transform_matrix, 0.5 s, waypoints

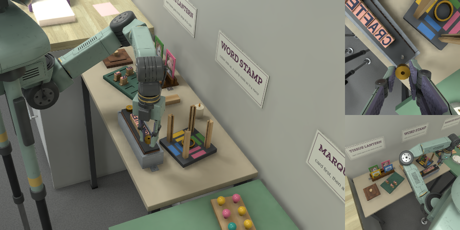R 385 -402 121, 0 0 -100, 54 -84 1, 24. Base. Camera -216 -1160 990, 53 57 -63, 76 -64 5
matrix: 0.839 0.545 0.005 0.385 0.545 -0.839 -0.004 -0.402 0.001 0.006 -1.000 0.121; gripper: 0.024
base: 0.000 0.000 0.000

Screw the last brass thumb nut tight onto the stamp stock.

matrix: 0.839 0.544 0.005 0.396 0.544 -0.839 -0.004 -0.395 0.002 0.006 -1.000 0.111; gripper: 0.018
